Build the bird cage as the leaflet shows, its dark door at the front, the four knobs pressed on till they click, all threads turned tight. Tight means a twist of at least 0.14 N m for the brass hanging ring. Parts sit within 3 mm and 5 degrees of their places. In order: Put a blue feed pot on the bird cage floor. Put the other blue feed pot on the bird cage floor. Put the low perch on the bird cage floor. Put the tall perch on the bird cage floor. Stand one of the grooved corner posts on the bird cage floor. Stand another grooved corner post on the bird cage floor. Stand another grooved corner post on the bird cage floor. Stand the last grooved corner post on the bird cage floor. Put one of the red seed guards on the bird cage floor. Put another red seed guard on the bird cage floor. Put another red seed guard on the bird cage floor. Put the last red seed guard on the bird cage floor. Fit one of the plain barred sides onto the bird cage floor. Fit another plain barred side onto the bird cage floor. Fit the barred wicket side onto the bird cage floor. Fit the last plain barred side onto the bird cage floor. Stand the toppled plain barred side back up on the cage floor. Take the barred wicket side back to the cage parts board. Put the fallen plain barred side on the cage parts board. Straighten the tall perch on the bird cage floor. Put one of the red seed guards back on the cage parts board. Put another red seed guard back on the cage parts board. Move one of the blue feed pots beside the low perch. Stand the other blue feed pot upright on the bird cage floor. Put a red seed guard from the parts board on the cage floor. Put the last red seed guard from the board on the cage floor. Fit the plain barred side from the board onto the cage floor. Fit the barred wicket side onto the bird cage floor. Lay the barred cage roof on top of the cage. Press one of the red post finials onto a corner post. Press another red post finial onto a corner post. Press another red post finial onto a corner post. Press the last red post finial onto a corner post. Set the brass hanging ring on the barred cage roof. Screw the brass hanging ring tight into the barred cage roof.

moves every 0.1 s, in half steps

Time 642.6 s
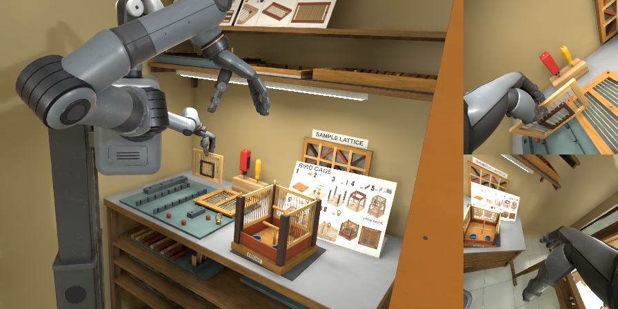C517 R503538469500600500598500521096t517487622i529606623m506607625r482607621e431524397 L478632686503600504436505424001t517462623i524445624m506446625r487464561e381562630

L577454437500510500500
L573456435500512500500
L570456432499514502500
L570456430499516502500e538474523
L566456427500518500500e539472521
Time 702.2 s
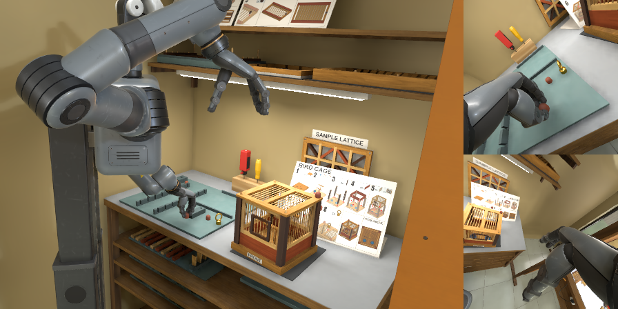C517 R503538469500600500598500521096t517487622i529606623m506607625r482607621e431524397 L462673605502600503441504420012t517469623i525440625m506442624r487459558e370584607

L568432488501502498500r500499499e530520517
L580436487e542536514
L586440484502504501500
L585442483503506500500
L586440482501506498500
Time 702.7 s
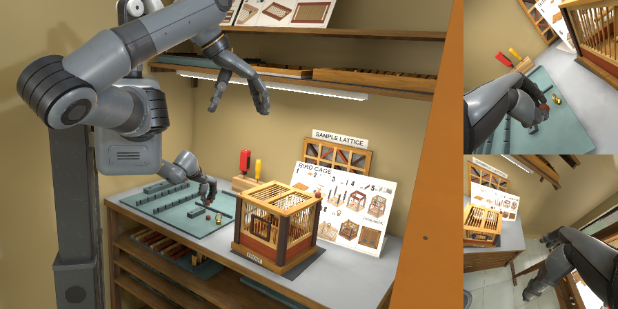C517 R503538470500600500598500521096t517487622i529606623m506607625r482607621e431524397 L484656601503600505438506422012t516469623i525440625m506442624r487458557e382594611

L584440480501506498500e574544508
L581438478501510498500e580538510
L579436474500512500500e582534506
L576434472500512500500e586532504
L574434468501514498500
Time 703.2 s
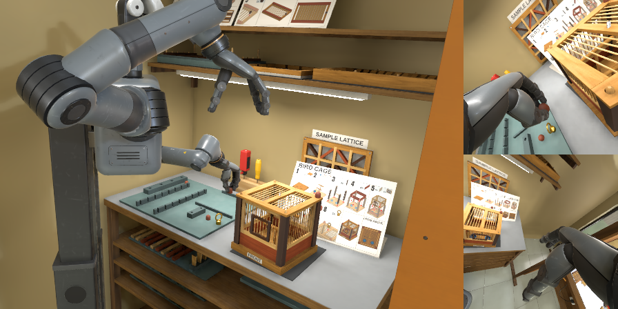C517 R503538470500600500598500521096t517487622i529606623m506607625r482607621e431524397 L506638594504600506430507429012t516469623i525440625m506442624r487458557e404605612

L571434461501516498500
L569434454500518500500
L565440446500520500500
L564448438500520500500
L562458429500518500500e594502478
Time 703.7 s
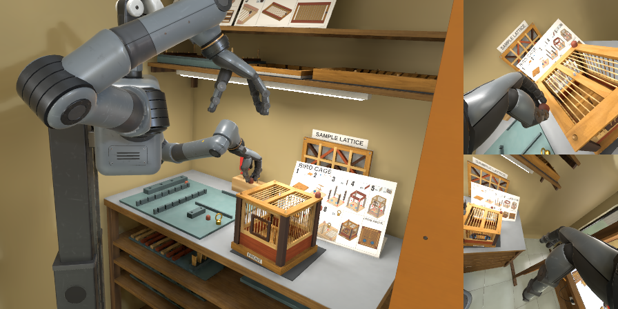C517 R503538470500600500598500521096t517487622i529606623m506607625r482607621e431524397 L525622579505600505419507442012t516469623i525440625m506442624r487458557e430610610

L558470421498516499500e590498472
L555480416498516499500
L551484411500516500500
L549488407499514502500
L548492406497510500500
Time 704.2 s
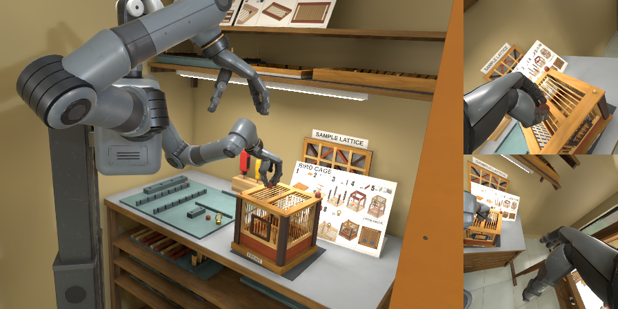C517 R503538470500600500598500521096t517487622i529606623m506607625r482607621e431524397 L540617555505600504412506454012t516469623i525440625m506442624r487458557e453609599

L546496407497510500500
L544500408499510502500e561482445
L538512416499506502500t503486496i499508497m500506498r500499499e549482451
L531524431497504500500e538482469
L517532460497504500500e522484497
